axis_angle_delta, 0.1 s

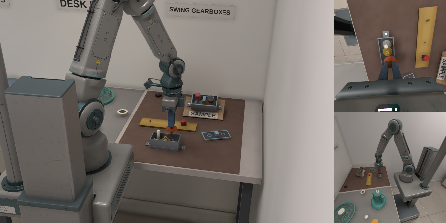R 353 -226 101, 1 0 -100, 100 -4 1, 10. Base. Camera -931 -413 856, 87 14 -48, 16 -99 0

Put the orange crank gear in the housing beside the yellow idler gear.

position: -0.8 -0.8 -0.7; rotation: -0.83 0.54 -0.10 0.2; gripper: 0.0
base: 0.0 0.0 0.0
